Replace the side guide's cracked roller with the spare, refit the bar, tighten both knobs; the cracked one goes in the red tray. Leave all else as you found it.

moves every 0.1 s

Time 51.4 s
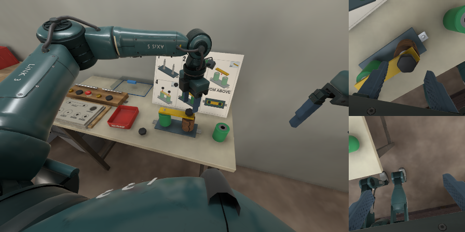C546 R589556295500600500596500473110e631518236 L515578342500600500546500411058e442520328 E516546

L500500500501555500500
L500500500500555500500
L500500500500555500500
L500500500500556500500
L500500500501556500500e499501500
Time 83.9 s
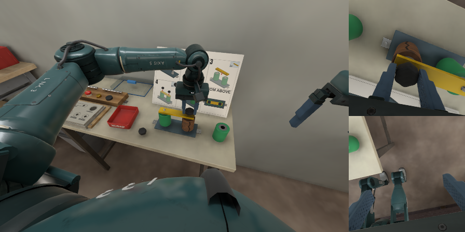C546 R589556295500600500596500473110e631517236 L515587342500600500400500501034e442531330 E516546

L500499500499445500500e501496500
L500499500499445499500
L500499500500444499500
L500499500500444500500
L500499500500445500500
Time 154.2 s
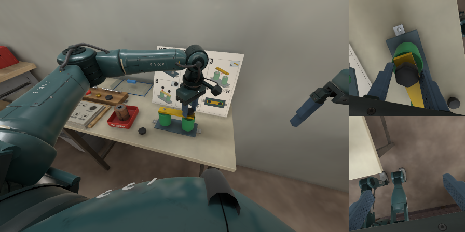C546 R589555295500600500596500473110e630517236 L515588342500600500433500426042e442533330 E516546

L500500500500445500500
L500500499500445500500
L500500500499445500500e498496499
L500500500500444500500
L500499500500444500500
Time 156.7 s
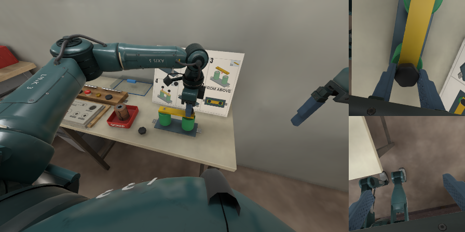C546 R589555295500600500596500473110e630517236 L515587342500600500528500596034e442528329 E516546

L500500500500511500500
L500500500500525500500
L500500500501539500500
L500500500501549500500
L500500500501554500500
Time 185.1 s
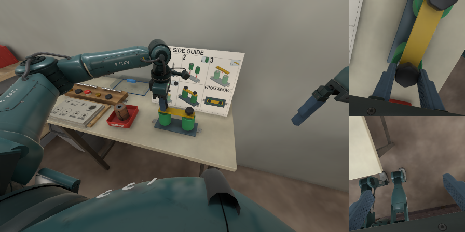C546 R589554295500600500596500473110e630517236 L489586349500600499477499403034e419537325 E516546

L500500500501555500500
L500500500501555500500
L500500500501556500500
L500500500501556500500e500498500
L500500500501555499500
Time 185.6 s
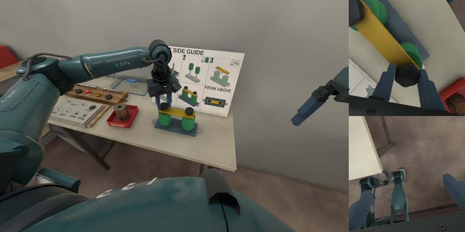C546 R589555295500600500596500473110e630517236 L489586349499600500404499471034e419538325 E516546

L500500500501555499500
L500500500501556499500
L500500500500555499500
L500500500500551500500
L500500500500545500500
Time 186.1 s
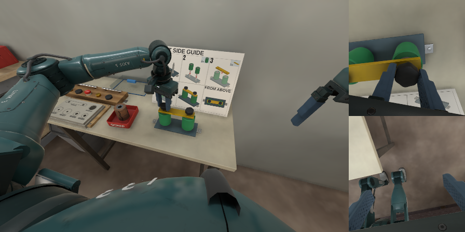C546 R589555295500600500596500473110e630517236 L489586349500600500424500564034e419538325 E516546

L500500500500529500500
L500500500500512500500
hold
hold
L500500500500500500510
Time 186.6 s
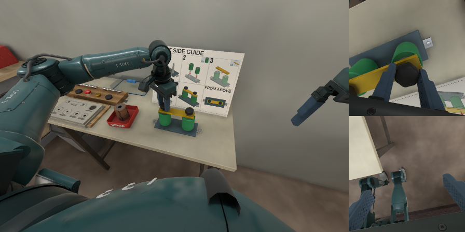C546 R589555295500600500596500473110e630517236 L489586349500600500437500577034e419538325 E516546

L500500500500500500507
hold
hold
L500500500500499500500
L500500500500485500500e499496500
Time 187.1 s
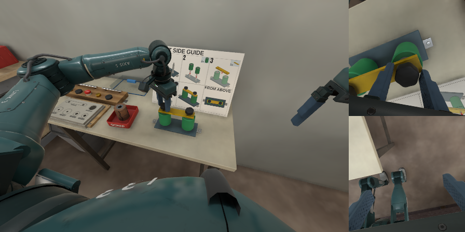C546 R589555295500600500596500473110e630517236 L489586349500600500436500577041e419538325 E516546

L500500500500468500500
L500500500500455499500
L500500500500448499500
L500500500499445500500
L501500500499445500500
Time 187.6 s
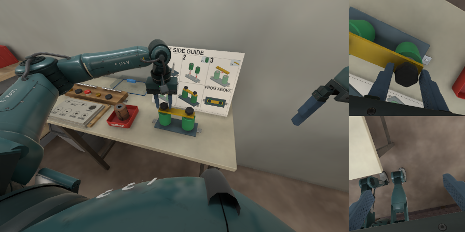C546 R589554295500600500596500473110e630517236 L489586349500600500400500495041e419537325 E516546

L501500500500445500500
L500500500500445500500
L500500500500444500500
L500500500500444500500e499496500
L500500500500445499500
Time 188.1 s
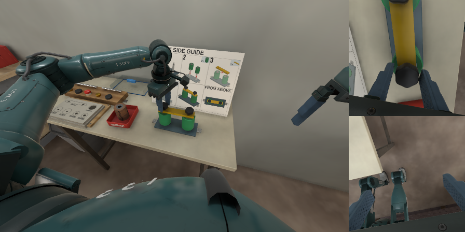C546 R589554295500600500596500473110e630517236 L489586349500600500454500411041e419537325 E516546

L499500500500445499500
L499500500499444500500
L500500500499444500500
L501500500500445500500
L500500500500445500500
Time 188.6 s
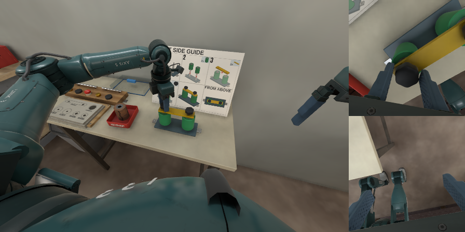C546 R589554295500600500596500473110e630517236 L489586349500600500553500415041e419537325 E516546

L500500500500444500500
L500500500500444500500
L500500500500445500500e500499500
L500500500500445500500
L500500500500445499500
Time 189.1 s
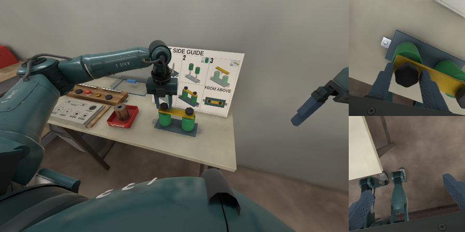C546 R589555295500600500596500473110e630517236 L489587349500600500600500504041e419538325 E516546

L500500500500445499500
Re500501500 L500500500499444500500e500497500
L500500500499445500500
L500500500500449500500
L500500500500455500500
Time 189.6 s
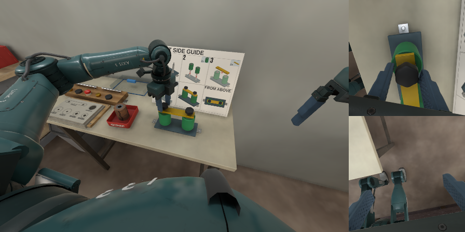C546 R589554295500600500596500473110e630517236 L489586349500600500551500586041e419537325 E516546

L500500500499471500500
L500500500500488500500
L500500500500498500500
L500500500500500500460
hold
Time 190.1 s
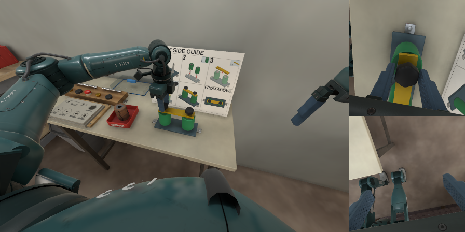C546 R589554295500600500596500473110e630517236 L489586349500600500535500594038e419538325 E516546

hold
hold
L500500500500502500500
L500500500500515500500
L500500500500532500500
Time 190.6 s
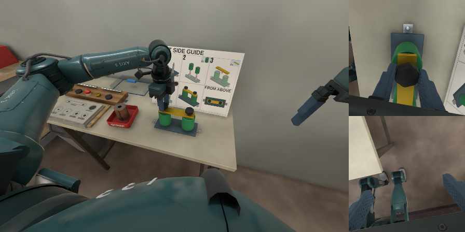C546 R589554295500600500596500473110e630517236 L489586349500600500549500587034e419538325 E516546

L500500500500545500500
L500500500500552500500
L500500500501555500500
L500500500501555500500
L500500500501555500500e500498500
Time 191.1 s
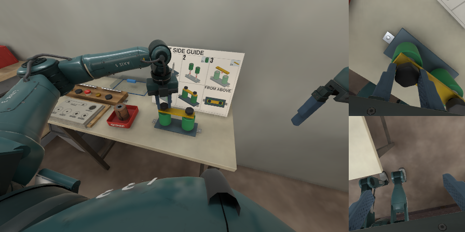C546 R589554295500600500596500473110e630517236 L489586349500600500600500508034e419538325 E516546

L500500500500555500500
L500500500500556500500
L500500500501556500500
L500500500501556500500
L500500500501555500500
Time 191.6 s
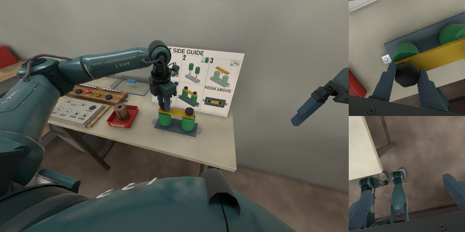C546 R589555295500600500596500473110e630517236 L489587349500600500556500417034e419538325 E516546

L500500500501555500500
L500500500501556500500e499495500
L500500500501556500500
L500500500501555500500
L500500500501555500500
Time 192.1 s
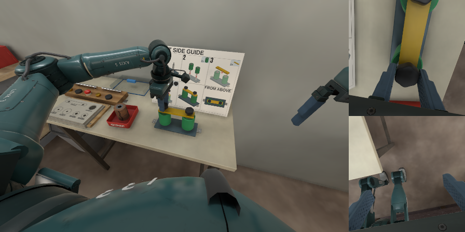C546 R589554295500600500596500473110e630517236 L489586349500600499458499409034e419537325 E516546

L500500500501556500500
L500500500501556500500
L500500500501555499500
L500500500501555499500
L500500500501556499500
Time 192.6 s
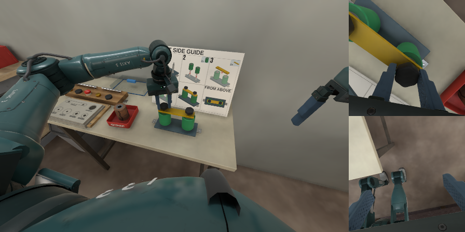C546 R589554295500600500596500473110e630517236 L489586349499600499400499491034e419538325 E516546

L500500500501556499500
L500500500501555499500
L500500500500551499500e500498500
L500500500500545500500
L500500500500529500500
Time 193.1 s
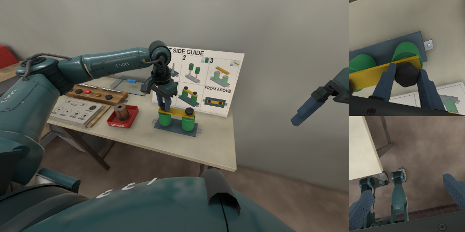C546 R589555295500600500596500473110e630517236 L489587349500600500433500574034e419538325 E516546

L500500500500512500500
hold
hold
L500500500500499500510
L500500500500499500507
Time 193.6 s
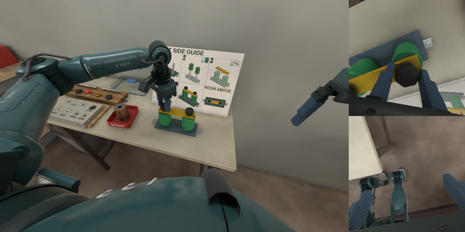C546 R589555295500600500596500473110e630517236 L489587349500600500436500577043e419538325 E516546

L500500500500500500500
hold
L500500500500499500500
L500500500500489500500
L500500500500476500500
L500500500500462500500
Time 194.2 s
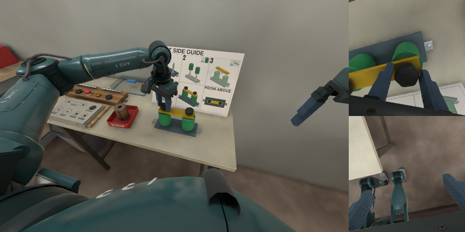C546 R589555295500600500596500473110e630517236 L489587349500600500424500565041e419538325 E516546

L500500500500451499500
L500500500499446499500e499497500
L500500500499445500500
L500500501500445500500
L500500500500445500500
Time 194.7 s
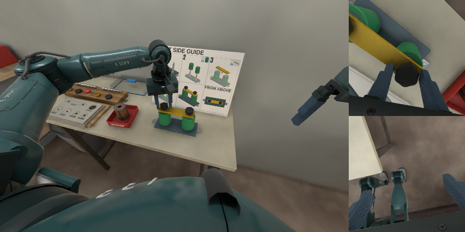C546 R589554295500600500596500473110e630517236 L489586349500600500404500473041e419537325 E516546

L500500500499444500500
L500500500499444500500
L500501500500445500500
L500500500500445500500
L500500500500444499500
